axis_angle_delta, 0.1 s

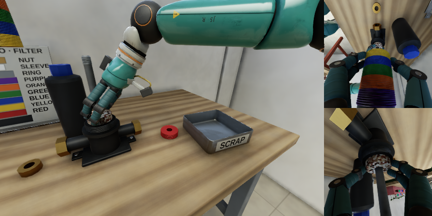R 508 75 113, 7 57 -82, -96 26 10, 48, tips 0 -34 145, 12 35 146, -12 29 145. L 485 205 280, 8 -49 -87, 98 17 0, 51, tips 0 34 145, 12 -33 147, -12 -34 146. Base. Head -12 24. Camera 199 -20 251, 89 -20 -41, -21 -98 0

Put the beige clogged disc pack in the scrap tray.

right position: -0.1 0.0 0.4; gripper: 3.2; thumb: 0.0 3.1 -1.2; index: 0.0 -2.6 -0.7; middle: 0.0 -1.7 -0.4
left position: 0.0 0.0 0.1; gripper: 3.6; thumb: 0.0 -1.9 -0.4; index: 0.0 1.5 -0.3; middle: 0.0 1.5 -0.3
base: 0.0 0.0 0.0
